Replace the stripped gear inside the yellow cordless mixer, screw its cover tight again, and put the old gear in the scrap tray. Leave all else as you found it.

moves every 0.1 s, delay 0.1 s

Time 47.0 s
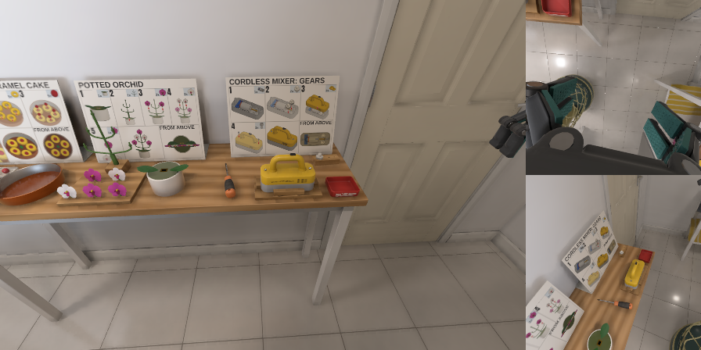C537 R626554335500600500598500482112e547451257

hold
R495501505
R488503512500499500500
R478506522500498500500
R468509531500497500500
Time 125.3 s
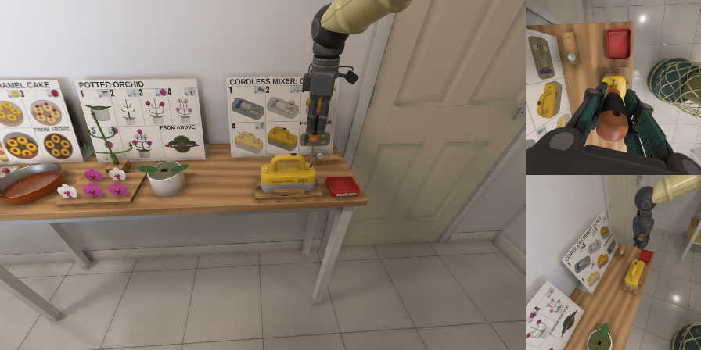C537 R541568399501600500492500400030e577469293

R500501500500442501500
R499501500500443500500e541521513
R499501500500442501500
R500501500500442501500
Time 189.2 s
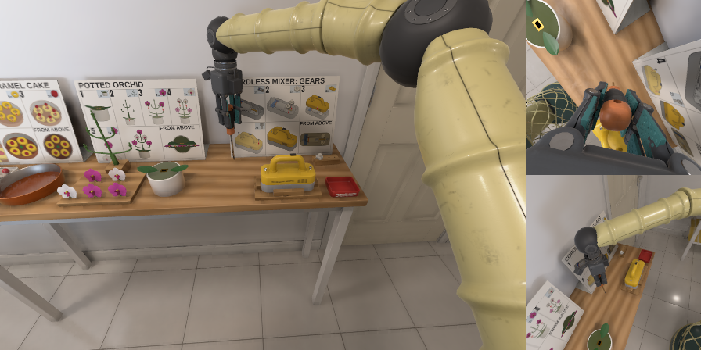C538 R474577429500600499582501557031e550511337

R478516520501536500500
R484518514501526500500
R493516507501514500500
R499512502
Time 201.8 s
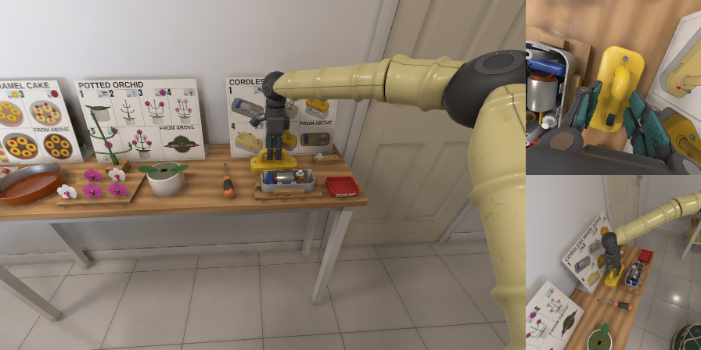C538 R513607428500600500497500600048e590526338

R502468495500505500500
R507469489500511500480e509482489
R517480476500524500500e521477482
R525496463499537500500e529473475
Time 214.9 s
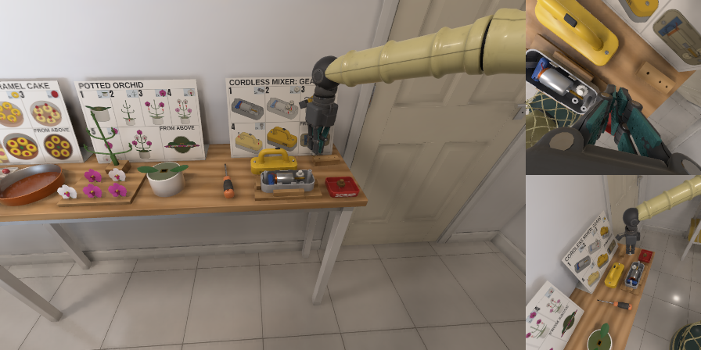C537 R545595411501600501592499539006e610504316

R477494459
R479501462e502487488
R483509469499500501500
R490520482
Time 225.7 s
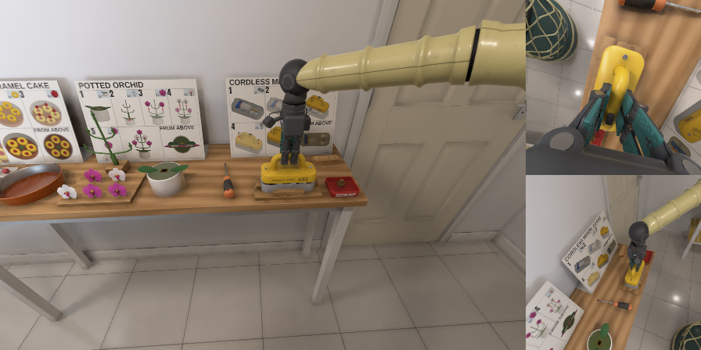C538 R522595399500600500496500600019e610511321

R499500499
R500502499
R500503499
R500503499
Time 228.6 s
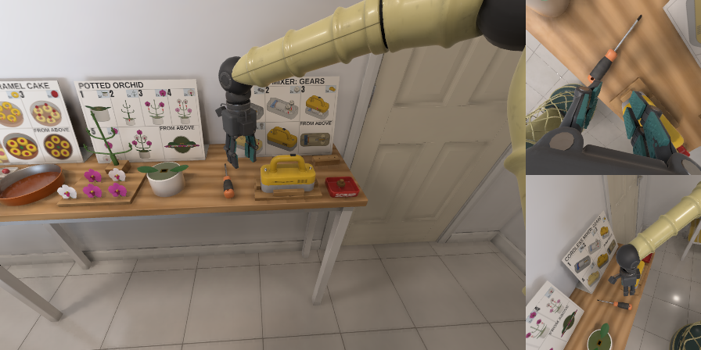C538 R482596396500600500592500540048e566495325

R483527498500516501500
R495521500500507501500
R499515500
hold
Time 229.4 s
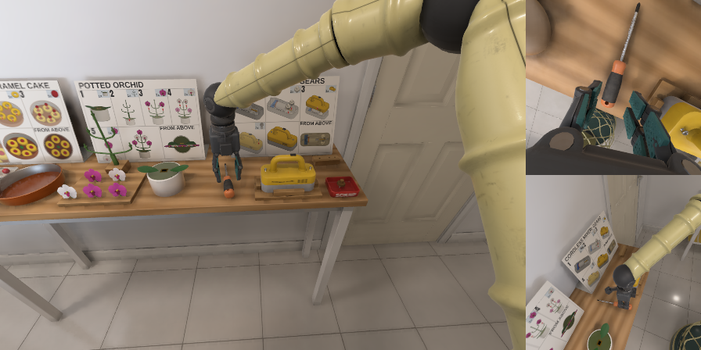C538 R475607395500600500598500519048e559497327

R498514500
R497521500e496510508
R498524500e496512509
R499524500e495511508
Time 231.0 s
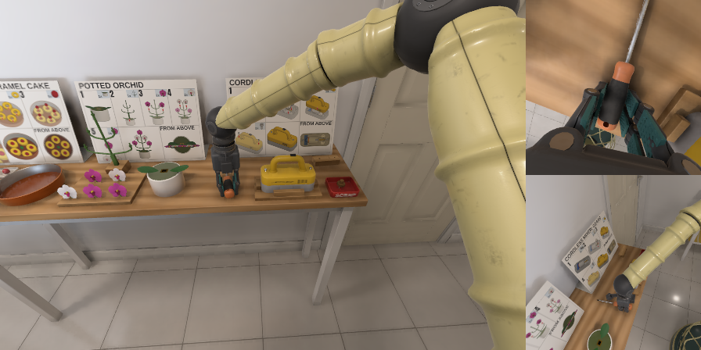C538 R474623395500600500598500519032e556504332

hold
hold
hold
hold
R500493500
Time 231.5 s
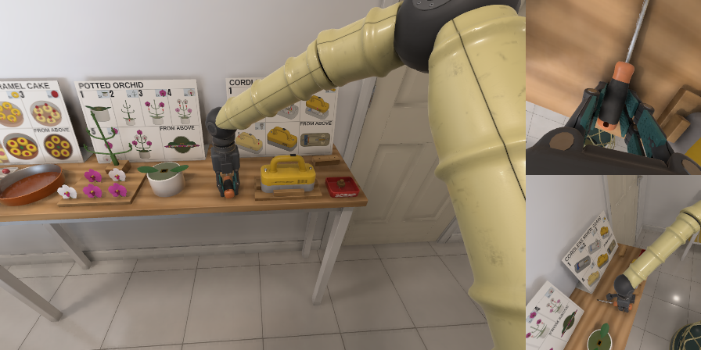C538 R474623395500600500598500519032e556504332

R500486500499499500500
R501479500498496498500
R501475500496491497500
R501475501494484494500e500506504
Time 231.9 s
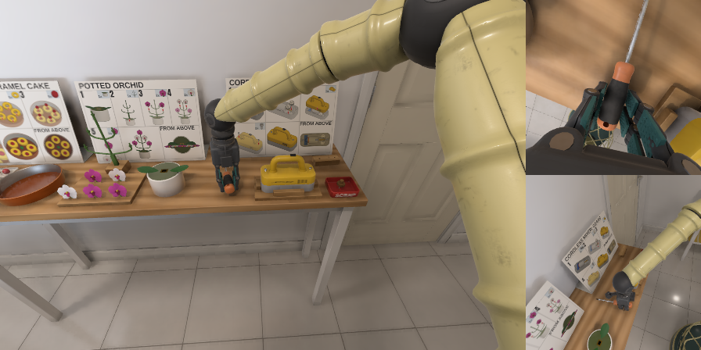C538 R475615395502600497597499525032e557502330

R503479502491478492500
R504481503489475491500
R503480503489474491500
R503480502490474490500
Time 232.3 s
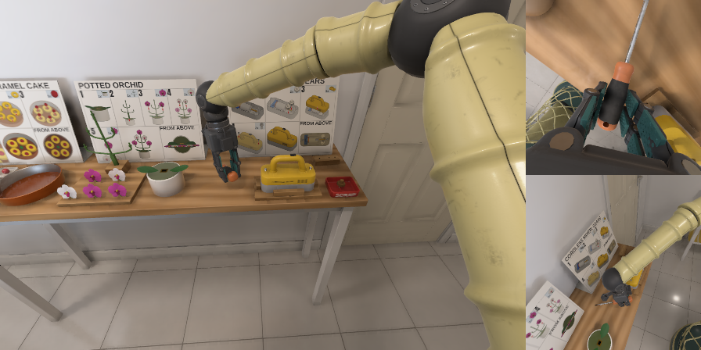C538 R476604397519597484579495561032e554506334

R504481503491474490500e479508504
R504482504492474489500e479506502
R505482504493474488500e478503500
R505483504495474487500
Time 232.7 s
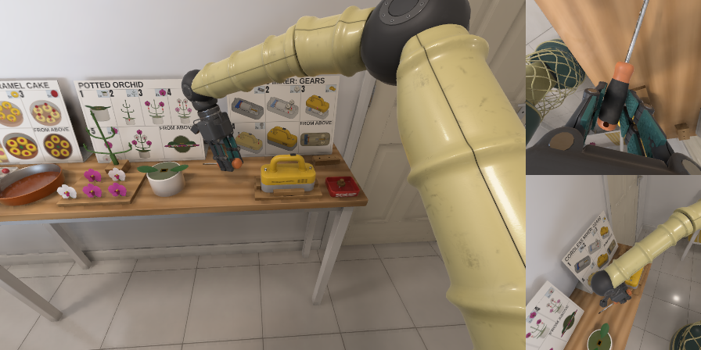C538 R479596398540590484549494587032e545508335

R506484506496474487500
R507485507498475486500
R507486508500475485500e482490490
R507487508501474485500e486488489
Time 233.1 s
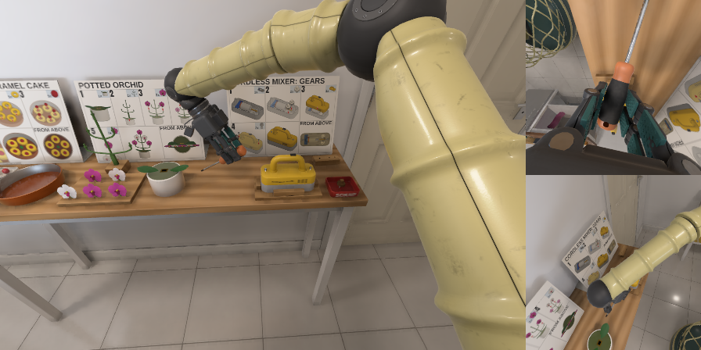C538 R481590401558581497517492598032e537505332

R507487509502474485500e488485487
R508487509503474485500e491482485
R508487509504474485500e494481484
R507488509504474486500e498480484
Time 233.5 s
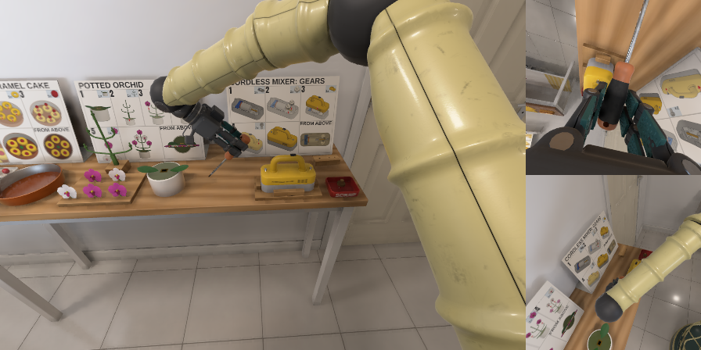C538 R485584405572564527472490596032e533498326

R507488509504474486500e500480484
R508488510504474486500e502479483
R508489510505474486500e504480483
R509492512507476486500e504482484
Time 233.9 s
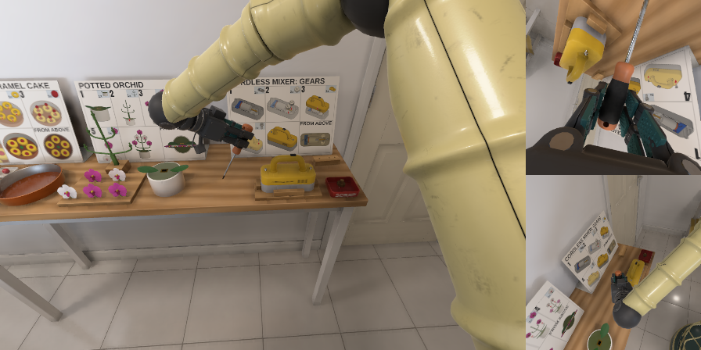C537 R489579410568546557437495578032e533490319

R511495513510477486500e501485485
R512499515513478487500e498488487
R513502516515480487500e498494493
R515504518517481488500e509505507
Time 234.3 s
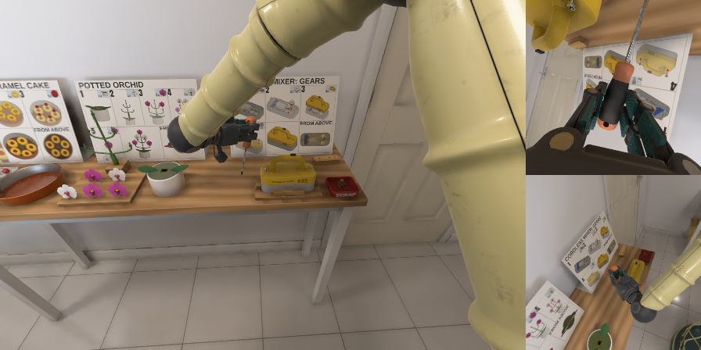C537 R494579417553520582416498554032e533485315

R516508519518481489500e510510513
R515511516516484491500e501511511
R509511510512488493500e494511509
R504511504507494496500
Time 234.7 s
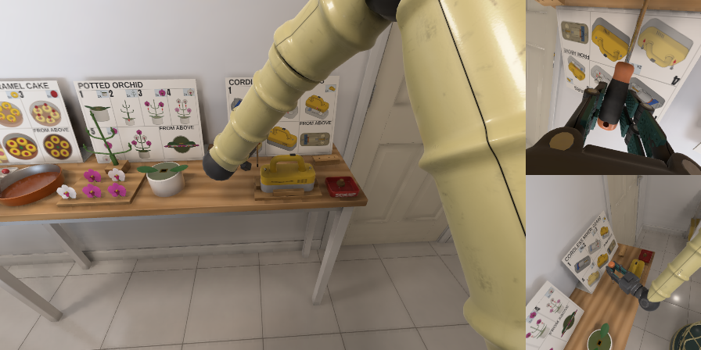C537 R499582422536498593407500536032e534490319

R502509502
R501506500
hold
hold
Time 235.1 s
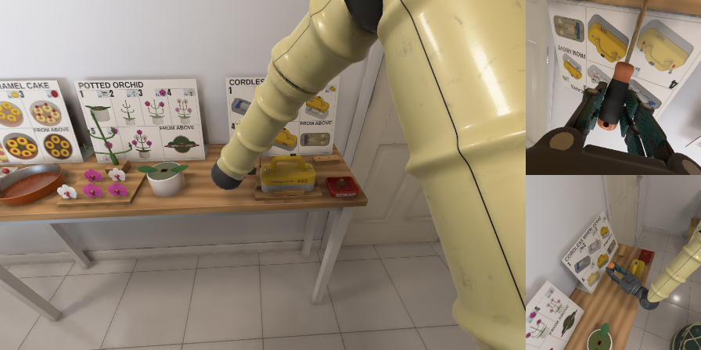C537 R500585422535496594406500535032e533492320

hold
R500500500500499500508
R500502500
R500504500500500500500
R500505500
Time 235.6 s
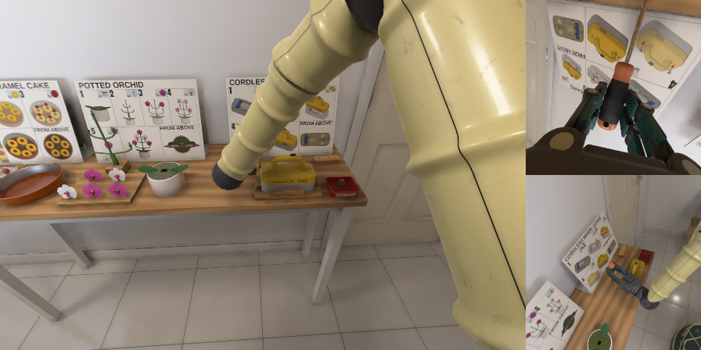C537 R500586423534496594406500534033e533492321

R500505500
R500500500
hold
hold
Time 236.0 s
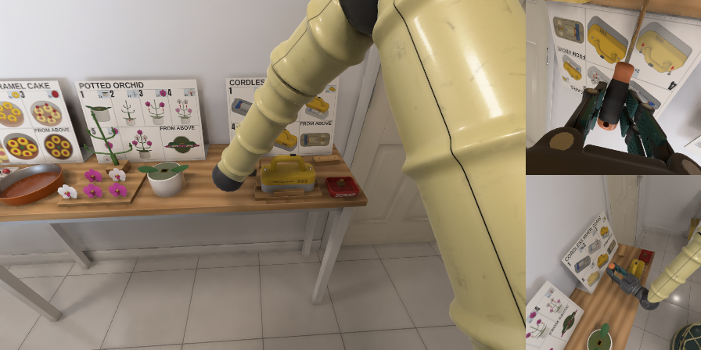C538 R500586423535496594406500535033e533492321

hold
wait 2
R500501499
R500502499
R499503500496500501500
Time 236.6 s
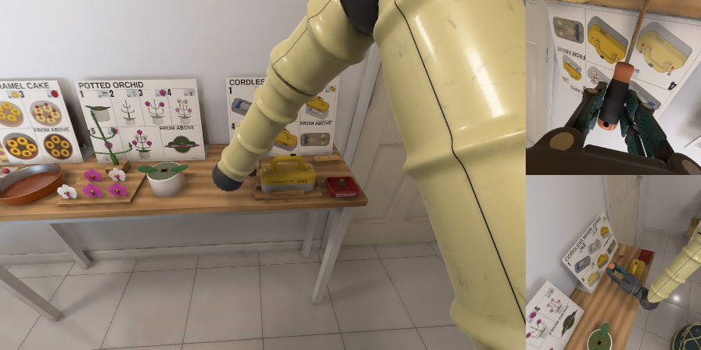C537 R500586423534495594406500535033e532492321

R499503500492500503500
R500503500487500505500
R501503500484500506500e529489495
R500503501482499506500
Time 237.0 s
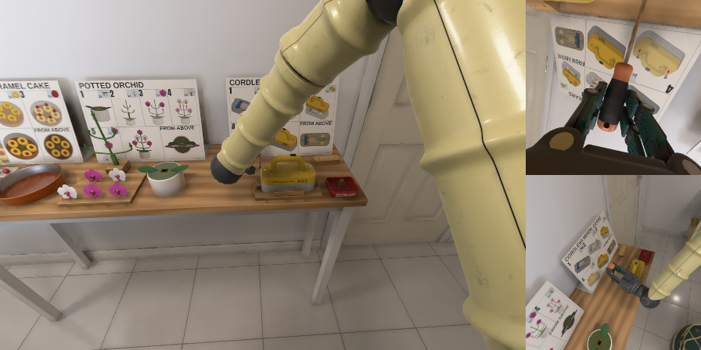C537 R500586423535512593406500535033e540488319

R500502501482499506500
R500502501482500506500e530493496
R500502501482500506500
R501501502482499506500
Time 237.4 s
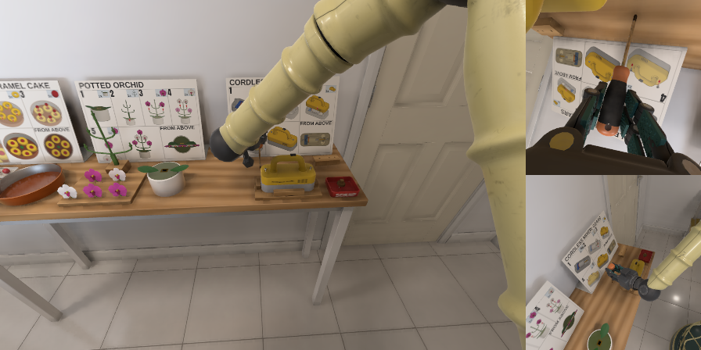C537 R500587423532542585406500535031e551485317

R500501502483499506500e527500501
R501500502483500506500
R501501503483500506500
R501501503483499506500
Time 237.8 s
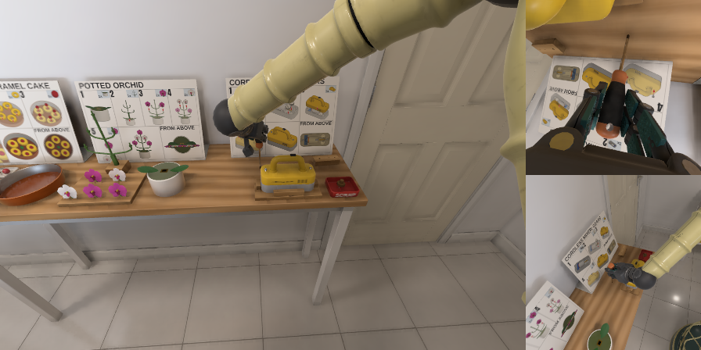C537 R500587424527562573406500535031e562486317

R501501503483499506500e527514510
R501502503483500506500
R502502504483500506500
R501502504483500506500
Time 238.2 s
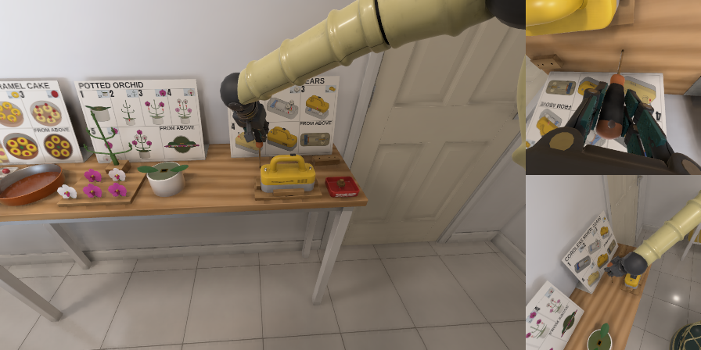C537 R500587425520581555406500535031e572492321

R501502504482500506500
R502503504482500506500e517527518
R502504504483500506500
R503504505483500506500
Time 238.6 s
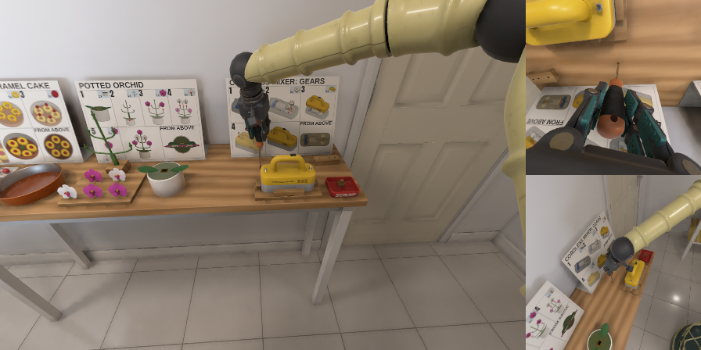C537 R501587426512594532406500534031e579502328

R502505505482500506500
R502505505483500506500
R501505503489500503500
R499500499504500498500
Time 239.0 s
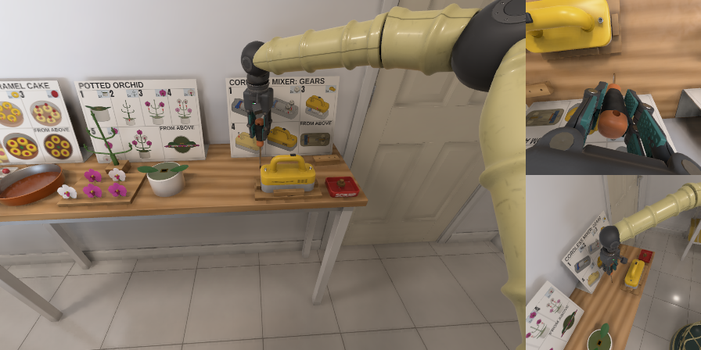C538 R501588427503599511406499534031e580512334

hold
hold
hold
hold
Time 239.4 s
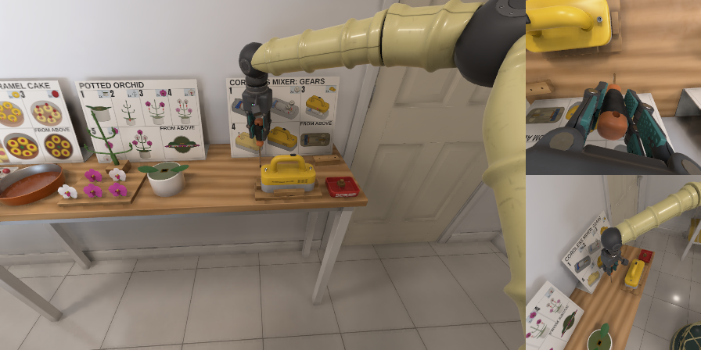C538 R501588427506598517406499534031e579508331

hold
hold
hold
hold
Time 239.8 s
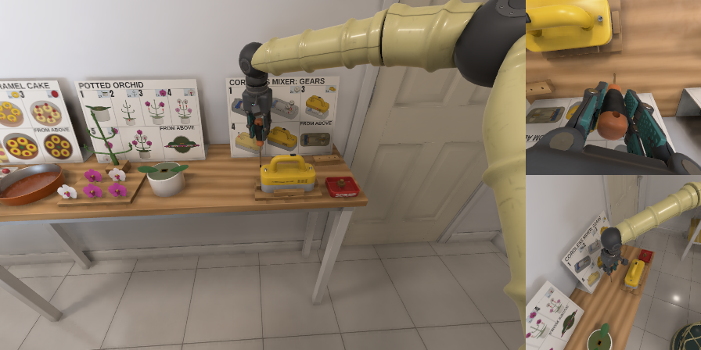C538 R501588427506598518406500534031e579508332

hold
R500499500499500500500
R501500501496500501500
R502501502493500503500
R502502504491500503500
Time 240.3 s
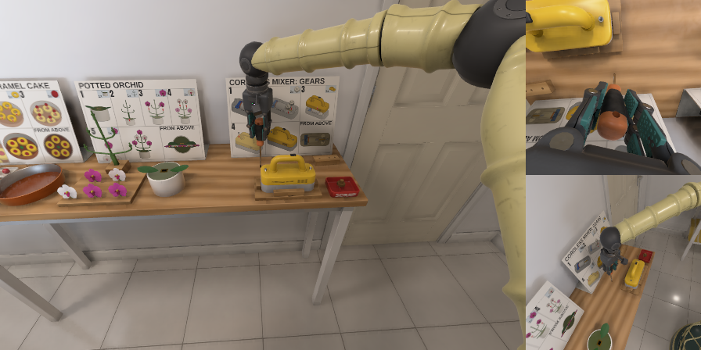C537 R501588427505599514406500534031e580511333

R502503504491501503500
R501502503492501502500
R501502502494500502500
hold
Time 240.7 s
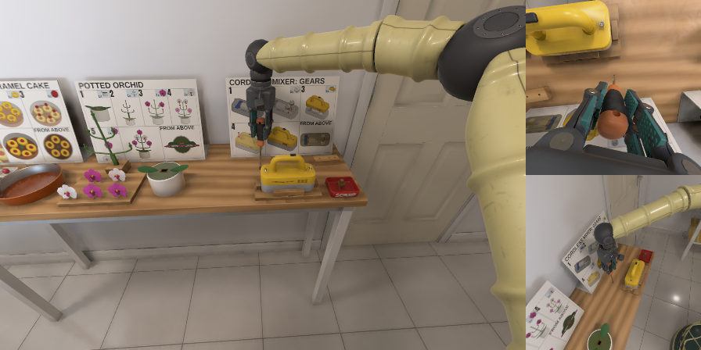C537 R502588429500600501406500535031e579516337

R500502500499500500500
hold
R499502499500500500490
hold
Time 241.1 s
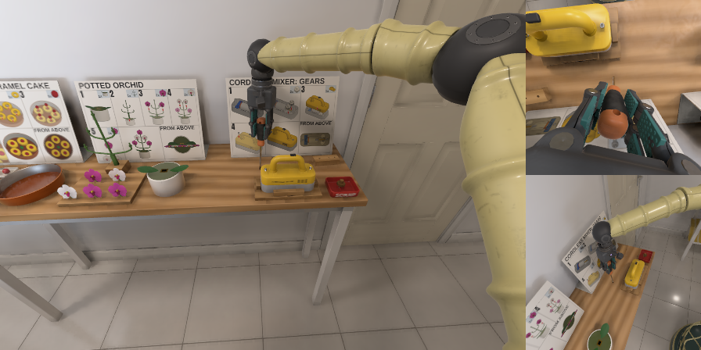C537 R502588429500600500406500535031e579516337

hold
hold
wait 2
R500503500
R501504500
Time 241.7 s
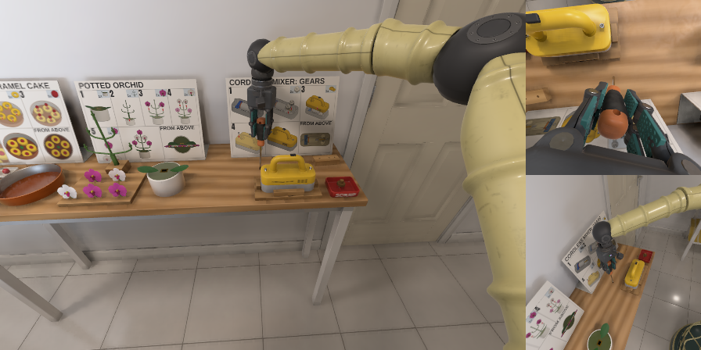C537 R502588429499600500406499535030e579516337

R501504498
R500504496
R499504494
R499504493
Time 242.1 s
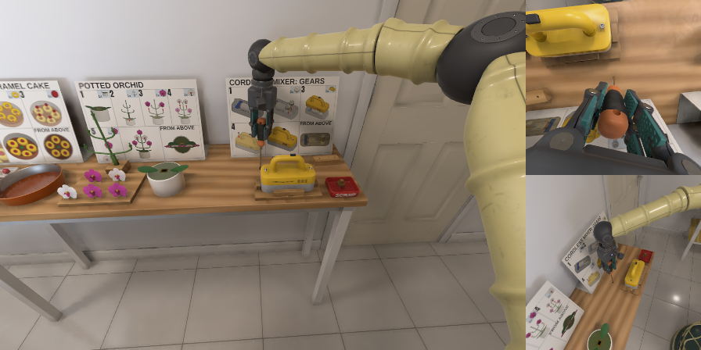C537 R502588428499600502406498535031e580515336

R499504492498500499500
R499504493e502503501
hold
hold
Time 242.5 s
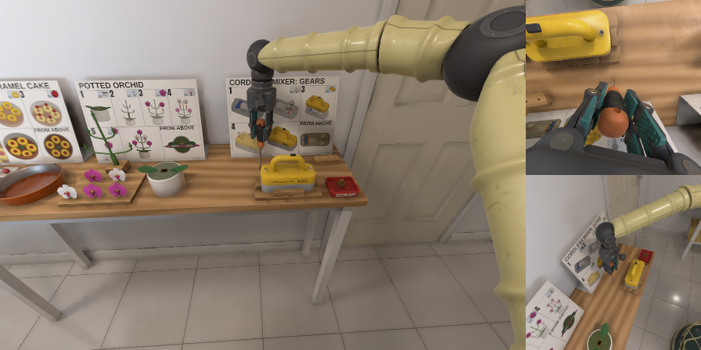C537 R502588426499600501406499535031e581515336

R500502501
R500501502
hold
hold
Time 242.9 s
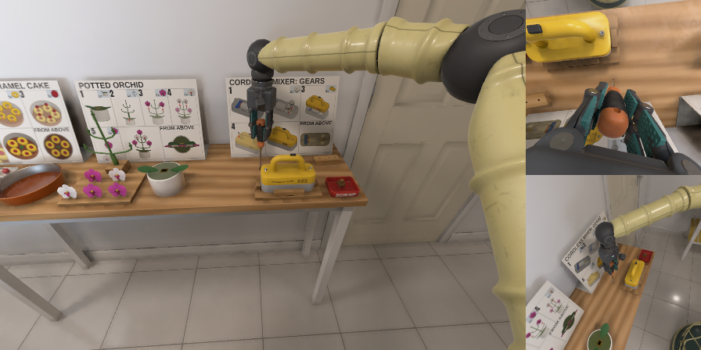C538 R502588426499600499406499535030e580516336

hold
R501494500
R501487499500498500500
R501476490500489500500
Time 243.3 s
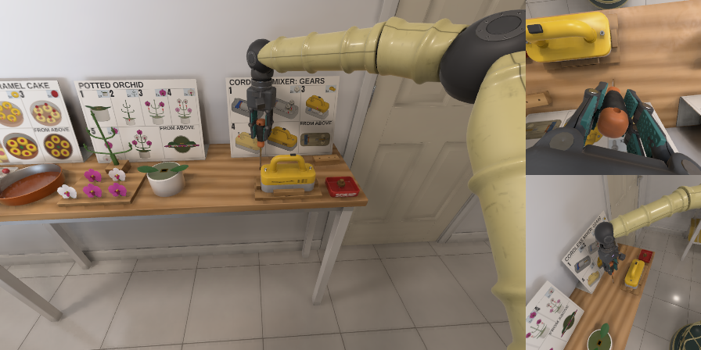C538 R502586426500600500406500535030e580514335

R502470480501479500500
R504467473501471500500e520487487
R505466469500466500500e523490488
R505467467499464500500e523492488
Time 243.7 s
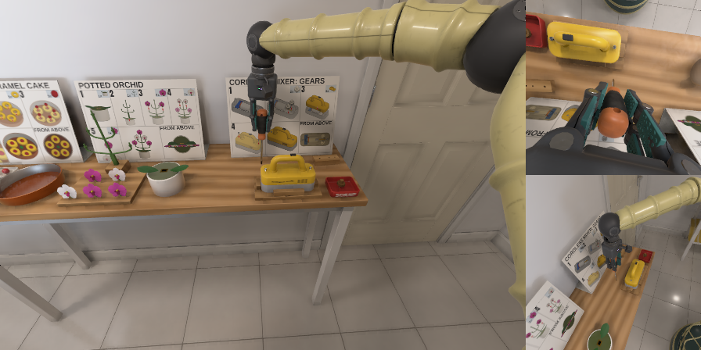C537 R503574417500600501400500501030e588509330

R505469466500464499500e523492487
R505476463500464499500
R505485463499467500500
R503498476499480500500
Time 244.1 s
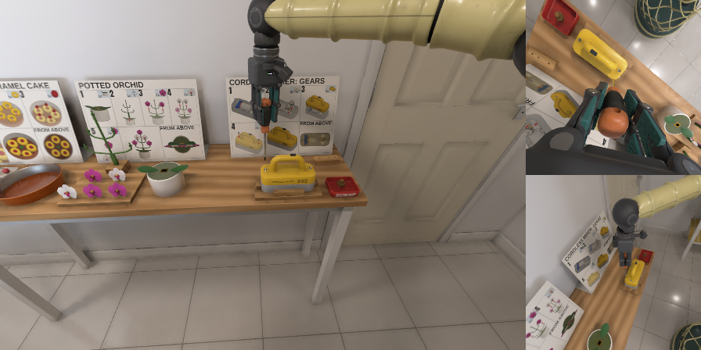C537 R505562402500600501413501450030e598506324

R501506492499493500500
R499507499
hold
hold
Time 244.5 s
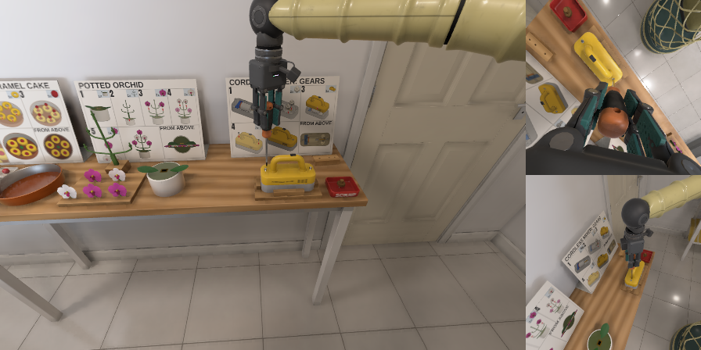C538 R505564398500600500420500440030e600507323

hold
R498504502
R497508504
R497510503
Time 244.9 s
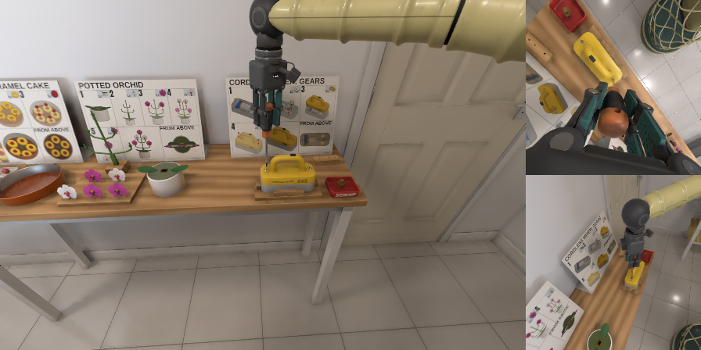C537 R505565398500600500420500440030e599508324

R499510501500504500500
R500506500500522500500e499497498
R501504500500542500500e496488493
R500504501499553500500e492482490
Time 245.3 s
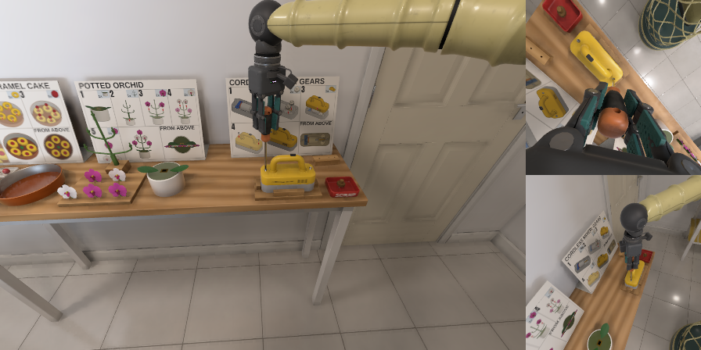C537 R505567399500600500409500459030e598505323

R500505500499555500500e489479489
R500505500499556500500e488478487
R500505499499557500500e487478487
R500505499499558500500e485478486
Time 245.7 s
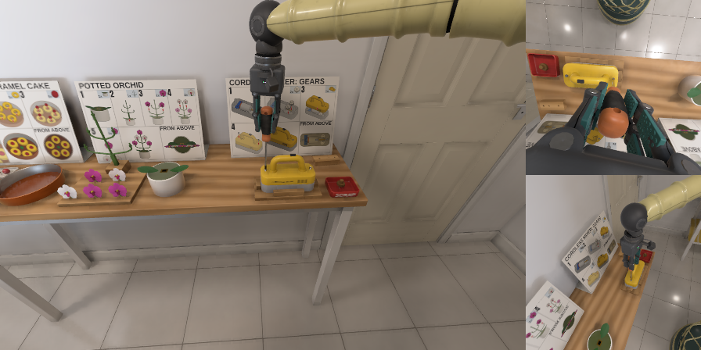C537 R505567399500600500408500539030e593496318

R500505499499558500500e483477486
R500504499499558501500e481477485
R499504499499558500500e478476484
R499504499499558500500
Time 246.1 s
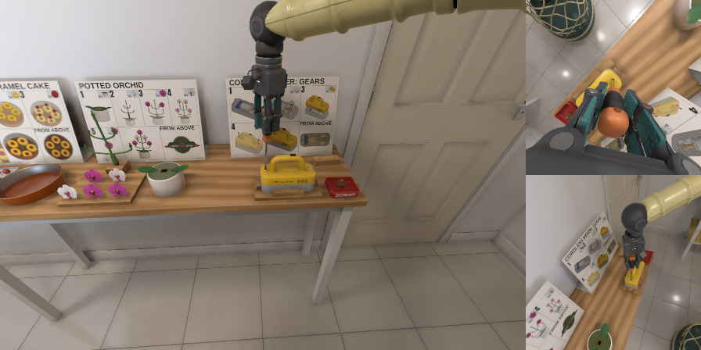C537 R506567399500600500480500598030e585486312

R498504499499559500500
R498504499499560500500
R498504499499560500500e466480483
R498505500499561500500e464482484
